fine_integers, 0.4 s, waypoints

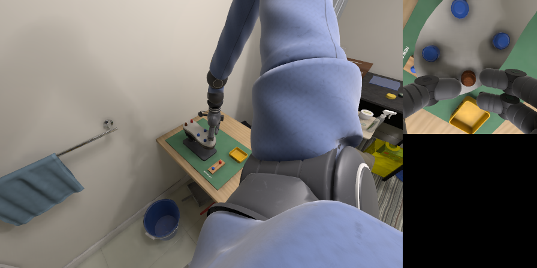R 504 -641 164, 0 0 -100, 42 -91 0, 18, tips 0 -21 159, 15 20 160, -15 19 160. Base. Head -50 44. Camera 109 -72 849, 46 -55 -70, -76 -65 0
50416,-64094,16386,30661,6810,-3,1805,0,-2126,15888,1517,1969,16000,-1517,1889,15995,0,0,0,-8683,7671

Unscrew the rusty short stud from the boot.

50310,-63609,16708,31245,-3502,26,1794,0,-2147,15893,1517,1936,15983,-1517,1919,15980,18,2,2,-8680,7671
